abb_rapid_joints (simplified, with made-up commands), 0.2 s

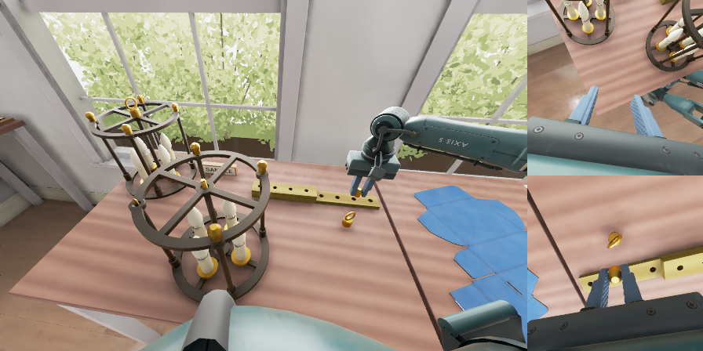R joints 91 70 -97 103 -91 84 -125, 438 -365 117, 0 0 -100, 37 93 0, 20. L joints 124 75 -97 83 -66 98 -42, 452 432 354, 25 -35 -90, -82 -57 0, 51. Torso joints 381. Base. Camera 112 -17 517, 74 -16 -66, -21 -98 0
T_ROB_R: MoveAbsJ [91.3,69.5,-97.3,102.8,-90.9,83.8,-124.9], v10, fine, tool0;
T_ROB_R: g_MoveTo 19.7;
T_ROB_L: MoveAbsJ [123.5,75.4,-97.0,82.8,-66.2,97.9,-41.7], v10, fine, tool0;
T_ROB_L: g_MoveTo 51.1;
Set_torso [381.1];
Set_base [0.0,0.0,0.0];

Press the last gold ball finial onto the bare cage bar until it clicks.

T_ROB_R: MoveAbsJ [95.0,66.7,-94.1,106.3,-87.8,89.9,-118.8], v300, fine, tool0;
T_ROB_R: g_MoveTo 9.7;
Set_base [-0.2,0.1,0.0];
